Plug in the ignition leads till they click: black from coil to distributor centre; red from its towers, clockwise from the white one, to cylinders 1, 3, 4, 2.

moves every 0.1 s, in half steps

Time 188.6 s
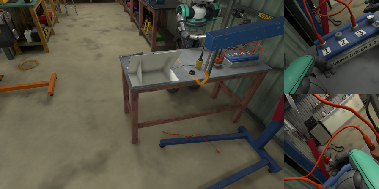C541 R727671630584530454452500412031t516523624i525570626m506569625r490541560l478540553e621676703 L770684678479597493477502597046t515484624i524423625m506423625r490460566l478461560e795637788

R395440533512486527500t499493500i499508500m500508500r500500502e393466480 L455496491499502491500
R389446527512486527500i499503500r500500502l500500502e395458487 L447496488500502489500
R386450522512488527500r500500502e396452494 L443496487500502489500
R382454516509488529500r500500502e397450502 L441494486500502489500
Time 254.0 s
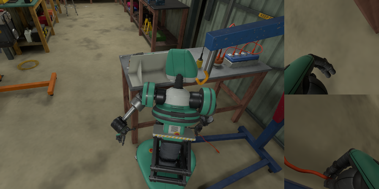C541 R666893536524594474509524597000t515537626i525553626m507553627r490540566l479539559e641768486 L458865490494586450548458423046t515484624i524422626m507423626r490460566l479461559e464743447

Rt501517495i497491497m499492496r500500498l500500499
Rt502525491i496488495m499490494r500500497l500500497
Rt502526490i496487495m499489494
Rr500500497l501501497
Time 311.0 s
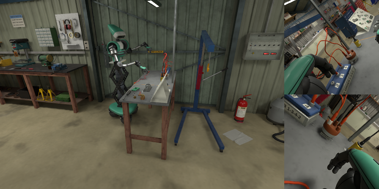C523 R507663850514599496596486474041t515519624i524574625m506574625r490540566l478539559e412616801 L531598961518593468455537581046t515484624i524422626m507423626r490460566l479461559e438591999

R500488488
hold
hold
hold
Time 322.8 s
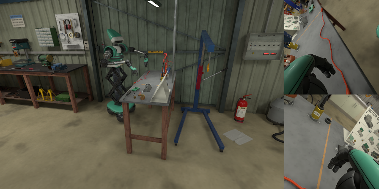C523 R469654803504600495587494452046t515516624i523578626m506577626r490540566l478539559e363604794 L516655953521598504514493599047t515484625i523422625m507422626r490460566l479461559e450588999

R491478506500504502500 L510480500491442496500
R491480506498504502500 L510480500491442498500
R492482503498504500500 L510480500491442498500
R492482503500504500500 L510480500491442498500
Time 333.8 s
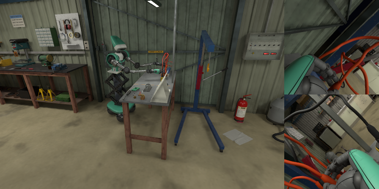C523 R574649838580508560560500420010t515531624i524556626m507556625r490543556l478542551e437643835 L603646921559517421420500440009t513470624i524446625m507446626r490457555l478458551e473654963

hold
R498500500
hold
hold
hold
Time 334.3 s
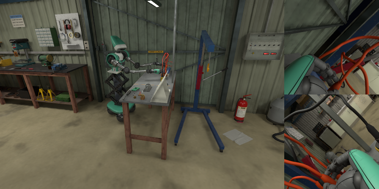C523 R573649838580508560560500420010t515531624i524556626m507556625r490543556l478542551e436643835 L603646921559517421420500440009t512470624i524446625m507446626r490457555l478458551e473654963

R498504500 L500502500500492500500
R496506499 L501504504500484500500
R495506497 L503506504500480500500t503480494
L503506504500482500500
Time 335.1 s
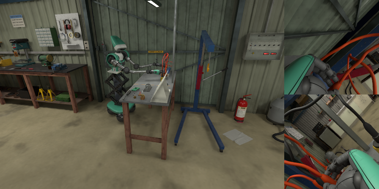C523 R573651838580508560560500420010t515531624i524556626m507556625r490543556l478542551e436643834 L604650922570517431429500429010t513470625i523445626m505446626r490457555l478458551e470656950

R498508500 L498508500i499508497
R498508500 L498508500
L500508500
Lt502480494m499512494
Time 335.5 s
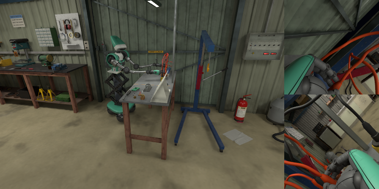C523 R573652838580508560560500420010t515531624i524556626m507557625r490543556l478542551e436643834 L604651922570517431430500429010t513470625i524445626m506446626r490457555l478458551e470656950

Lt502478493i497510496m499513493
Lt502475491i497511495m499514492
Lt503474491i497512495m500515492
Lm502515492
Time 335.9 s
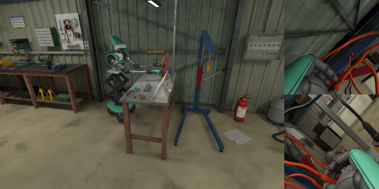C523 R573652838580508560560500420010t515531624i524556626m507557625r490543556l478542551e436643834 L604651923570517431430501429009t513470624i523445625m502447625r490457555l478458551e470656950

hold
hold
R500510502
R500512502
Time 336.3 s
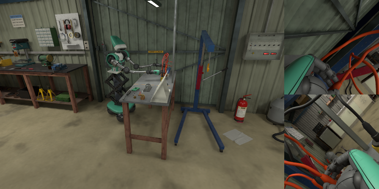C523 R573652838580507560560500420010t516531624i524556626m507557625r490543556l478542551e436643834 L604651922570517431430500429009t513470625i523445625m505447625r490457555l478458551e470656950

Lt502474491m500514493
R502512500
hold
hold
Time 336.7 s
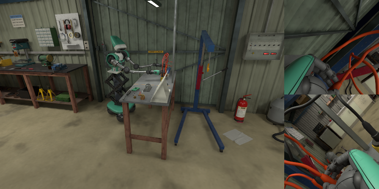C523 R573652838580507560560500420010t516531624i525556626m507557625r490543556l478542551e437642834 L603651922570517431430500429009t513470625i523445625m505447626r490457555l478458551e470656950

hold
R500496500
R500484500
R500482500 Lt501475491m500514492
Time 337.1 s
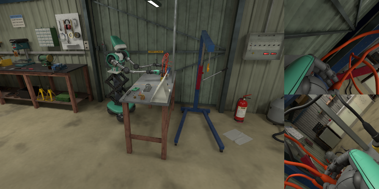C523 R573651838580508560560500420010t515531624i524556626m507557625r490543556l478542551e436644834 L604651922570517431430500429009t513470625i523445625m505447626r490457555l478458551e470656950

R498490500502500498500
R496498501
R498502500 Lm499513493
R500506500
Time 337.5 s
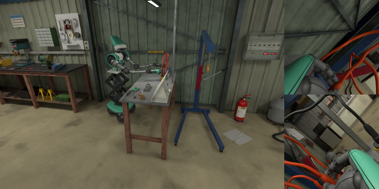C523 R572650838580507560560500420010t515531624i524556626m507557625r490543556l478542551e435645835 L604651922570517431430500429009t513470625i523446625m508447626r490457555l478458551e470656950

R500510500
R500508500 Lt500474490i498510495m496511494
R500508500
R500510500
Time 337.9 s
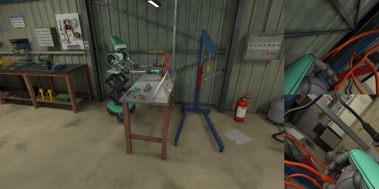C523 R572652838580507560560500420010t515531624i524556626m507557625r490543556l478542551e436644834 L604651922570517431429500429009t513470624i523445625m506447626r490457555l478458551e470656950

R500510500 Lt500475491m499514492
hold
Rm498488494
hold
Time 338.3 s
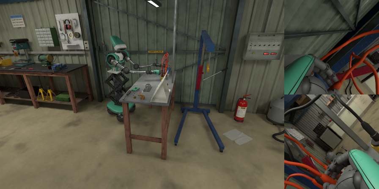C523 R572652838580506560560500420010t516531624i524556626m506557625r490543556l478542551e436644834 L603651922570517431430500429009t513470624i523445625m505447626r490457555l478458551e470656950

hold
R500496502
R500484502
R502484502500500500500
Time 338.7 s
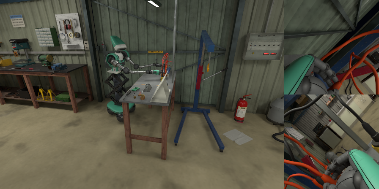C523 R572651838580507560560500420010t515531624i524556626m505556625r490543556l478542551e435645835 L604651922570517431429500429009t513470624i523445625m505447626r490457555l478458551e470656950

R504492501
R506500501
R508502501502500498500
R506506499
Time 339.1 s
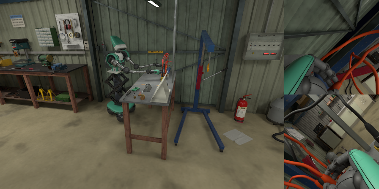C523 R573650838580506560560500420010t515531624i524556626m505556625r490543556l478542551e437643835 L604651922570517431430500429009t513470624i523445625m505447626r490457555l478458551e470656950

R502510498
R500510498
R500508500
R502508502 Lt499475491i499511496
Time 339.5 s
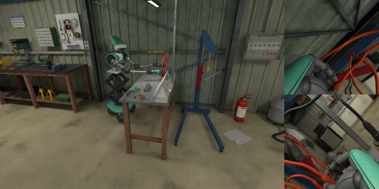C523 R573652838580506560560500420010t515531624i524556626m505556625r490543556l478542551e437642834 L604651922570517431429500429009t513470624i523445625m505447626r490457555l478458551e470656950

R502510502
R500510502500500502500
Rt500524491i497488495
R500508500
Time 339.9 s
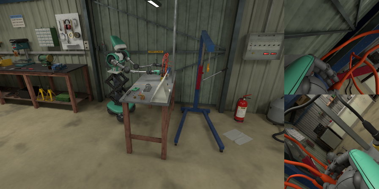C523 R573652838580505559560500420010t515531624i524556626m505556625r490543556l478542551e437641834 L603651922570517430429500429009t513470624i524446625m505447626r490457555l478458551e470656950

hold
R500506500
R500496502
R500484502
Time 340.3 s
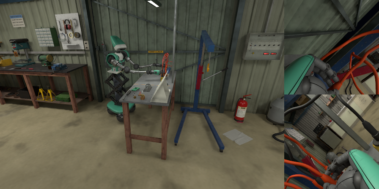C523 R573652838580506559560500420010t514531624i524556626m505556625r490543556l478542551e437642834 L603651922570517430429500429009t513470624i524446625m505447626r490457555l478458551e470656950

R500484500
R500492498500500498500
R499502496
R499502496502500498500
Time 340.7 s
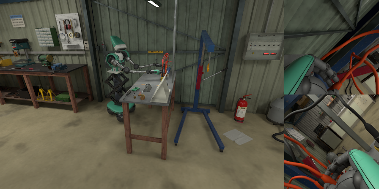C523 R573650837580506560560500420010t514531624i524556626m505556625r490543556l478542551e437643834 L604651922570517430429500429009t513470624i524446625m505447626r490457555l478458551e470656950

R500504498
R502508500
R502510502
R500510502
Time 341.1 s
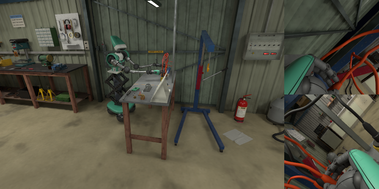C523 R573651837580504560560500420010t514531624i524556626m505556625r490543556l478542551e437642834 L604651922570517430429500429009t513470624i524446625m505447626r490457555l478458551e470656950

R500510500
R500510500
hold
hold
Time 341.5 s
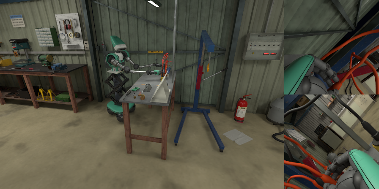C523 R573652837580504560560500420010t514531624i524556626m505556625r490543556l478542551e437641834 L603651922570517430429500429009t512470624i524446625m505447626r490457555l478458551e470656950

hold
R500496502
R500484502
R500482502
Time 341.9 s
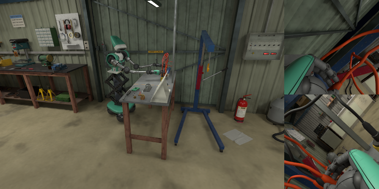C523 R573651837580505560560500420010t514531624i524556626m505556625r490543556l478542551e437642834 L604651922570517430429500429009t512470624i524446625m505447626r490457555l478458551e470656950

R502490502
R504500501502500498500 Li497511495
R505502503
R504506501
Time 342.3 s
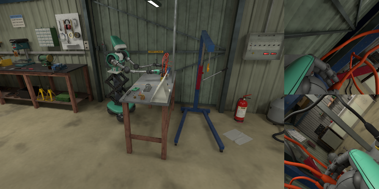C523 R574649838580503560560500420010t514531624i524556626m505556625r490543556l478542551e437641834 L604651922570517430429500429009t512470624i523446625m505447626r490457555l478458551e470656950

R502510502
R500510500
R500510500
R500510500
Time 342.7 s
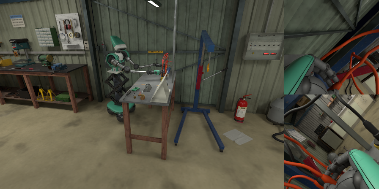C523 R574652838580503560560500420010t514531624i524556626m504556625r490543556l478542551e438641834 L604651922570517430429500429009t512470624i523446625m505447626r490457555l478458551e470656950

R502508500
hold
hold
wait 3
R500504502
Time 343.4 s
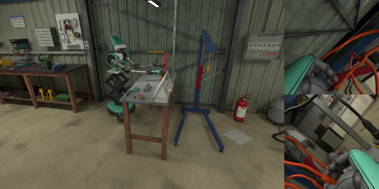C523 R574652838580503560560500420010t514531624i524556626m505556625r490543556l478542551e438640834 L603651922570517430429500429009t512470624i523446625m505447626r490457555l478458551e470656950

hold
R502502502
hold
hold
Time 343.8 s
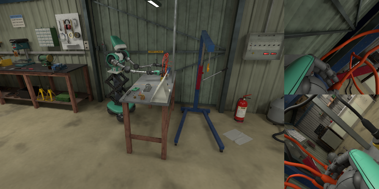C523 R574653838580503559560500420010t514531624i524556626m505556625r490543556l478542551e438640835 L603651922570517430429500429009t512470624i523446625m505447626r490457555l478458551e470656950

R500504502t501528489i497486494m501487493 L500504500505500503500t500471489i497513495m499516491
R502508502t502534485i497483492m500484491 L500508498507500507500t502465484i497516492m499519488
R502514502t502535484 L502514498507500507500t502464484i497517492m498518489
R502518502t502536483m497486493 L502518500505500505500m497517490
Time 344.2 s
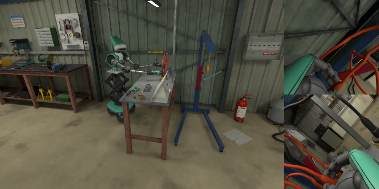C523 R574654838580503560560500420009t515530625i527553625m509555623r490543556l478542551e439639835 L603652922569521431429500429007t512470624i528449624m507447625r490457555l478458551e470656950

R502522500t502536483m496488494 L502524502t502463483i492515492
R506528499 L506532501
R506538501 L508538501t503463483i494515492m498518488
R506538501t502536483i492484493m497485493 L508542499i500514493m498519488
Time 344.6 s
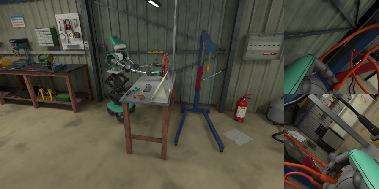C523 R574656838580502559559499420009t516531624i528555625m508556624r490543556l478542551e441636837 L603653922569521431429501429008t511469624i521447625m506447626r490457555l478458551e470655950

R506534501 L508542499
Rt503534484 Lt506464483i496515493m498518489
hold
hold
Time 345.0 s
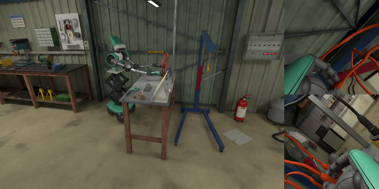C523 R574656838581501559559498419010t517533624i521557626m506557624r490543556l478542551e442635839 L603654922569521431429501429008t515469624i525446625m508446626r490457555l478458551e470655950

R508512501t502526490i499484494m499487494 L510512498t503473490i496512495m497514492
R506492501t500509497i500495498m500495498 L510492498t501490498i498504499m499505498
R506488501t501500500i500501500m500501500 L510490498t500501500i500499500m501500500
R500490500t501500499i499502500m500502500 L502492502t501501500m502499500
